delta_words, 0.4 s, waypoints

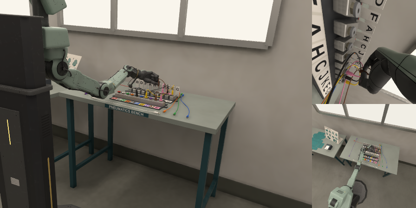R 55 431 1836, 89 31 -33, 36 -2 93, 0, tips 22 42 129, 25 66 131, 8 54 76, -13 52 67. Base. Camera 1400, 2 31 95, 100 -7 0

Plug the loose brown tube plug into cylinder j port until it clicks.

R left 1 down 20 tipnear 1 cw 1t500512494i503487492m500501499r500500500 B500500500
